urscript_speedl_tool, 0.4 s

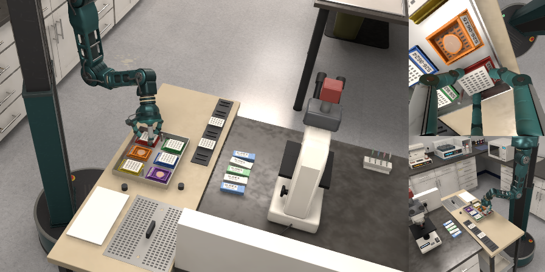R -123 1214 1343, 0 100 0, -25 0 97, 55, tips 0 -36 152, 30 17 152, -32 18 152. Base. Camera 2136, 5 66 75, 100 -8 0

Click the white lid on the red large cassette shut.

speedl(in_tool([0.000, 0.000, 0.002, 0.00, 0.00, 0.00]), a=5)
rq_move(186)
set_thumb([0.000, -0.003, 0.002])
set_index([0.002, -0.001, 0.000])
set_middle([-0.003, 0.005, 0.001])
set_base([0.000, 0.000, 0.000])
